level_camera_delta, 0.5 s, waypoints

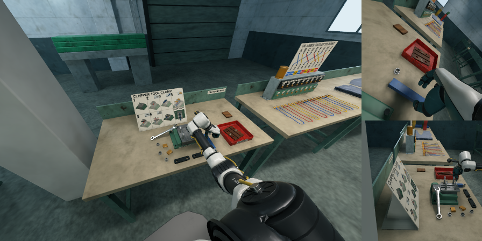R 211 638 574, 0 100 0, 95 0 31, 39, tips 15 20 124, 23 74 125, 7 74 125, -10 40 66, -22 39 59. Base. Camera 1568, 0 65 76, 100 0 0

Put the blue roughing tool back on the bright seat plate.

R503556501500501499501t500500500i500500500m500500500r500500500l500500500 B500500500
